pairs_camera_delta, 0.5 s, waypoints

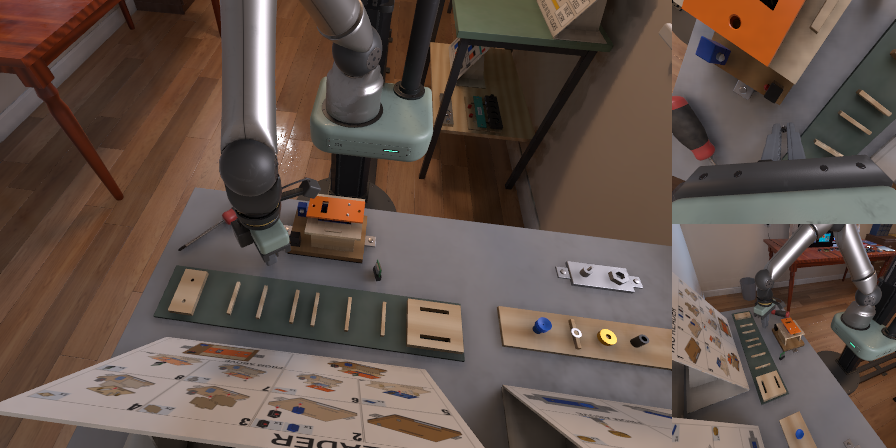R -123 57 663, -3 59 80, 51 70 -50, 8. Camera 1359, 3 -59 -80

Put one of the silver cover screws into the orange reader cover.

position x=+24 y=-54 z=-43 rotation rx=+0.6 ry=-5.1 rz=-7.4 grip=-8
